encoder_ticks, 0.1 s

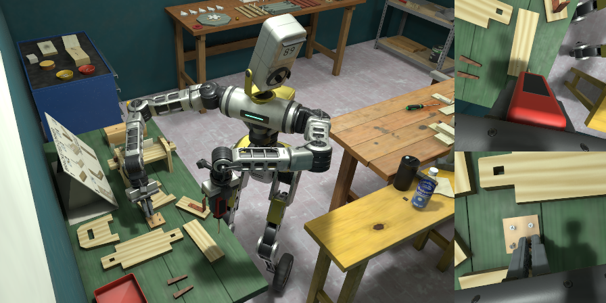R joints 69 59 -81 94 89 -64 -31, 487 -257 865, 16 31 -94, 89 -45 0, 6. L joints 106 18 -96 78 109 -90 -59, 482 40 1047, -4 -8 -100, -88 48 0, 42. Torso joints 410. Base. Camera 1275 452 1988, -70 -34 -63, -45 90 1
2836,2724,1124,3120,3066,1324,1691,6,3251,2251,956,2938,3290,1030,1377,42,410,0,0,2048

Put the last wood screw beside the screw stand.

2813,2733,1127,3118,3075,1364,1673,4,3252,2252,957,2938,3291,1028,1376,32,409,0,0,2048
